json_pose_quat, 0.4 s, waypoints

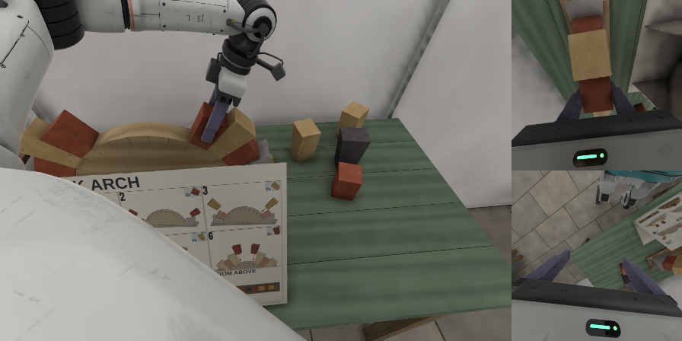R 411 -160 1237, 0 0 -100, 0 100 0, 128. L 455 409 982, -29 33 -90, -76 -65 0, 57. Base. Head 35 49. Camera 134 45 1368, 54 38 -75, 57 -82 0
{"right": {"position": [0.411, -0.160, 1.237], "rotation": [0.000, 0.000, -1.000, 0.000], "gripper": 0.128}, "left": {"position": [0.455, 0.409, 0.982], "rotation": [0.093, -0.884, 0.409, 0.205], "gripper": 0.057}, "base": [0.000, 0.000, 0.000], "head": [0.610, 0.855]}

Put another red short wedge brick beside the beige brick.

{"left": {"position": [0.454, 0.410, 0.981], "rotation": [0.096, -0.883, 0.409, 0.209], "gripper": 0.080}, "head": [0.608, 0.855]}
